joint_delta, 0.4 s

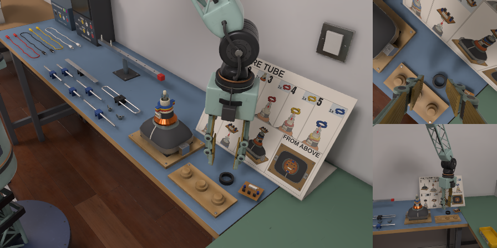R joints -21 50 98 1 34 -85, 785 289 81, -2 0 -100, 97 25 -2, 56. Torso joints 156. Base. Camera 1012 -377 710, -37 71 -60, 88 47 1

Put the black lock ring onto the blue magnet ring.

R505523490492475551500 B500500500
